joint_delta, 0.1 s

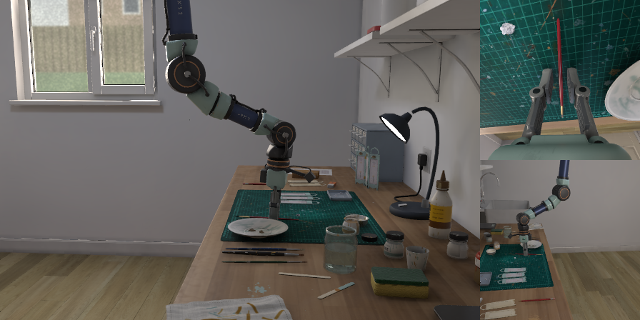R joints 56 -4 69 2 -69 -156, 152 -213 19, -1 6 -100, -99 -17 0, 21. Torso joints 563. Base. Camera -1087 -595 377, 92 36 -15, 37 -93 0

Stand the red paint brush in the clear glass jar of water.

R500501498500502500490 B500500500
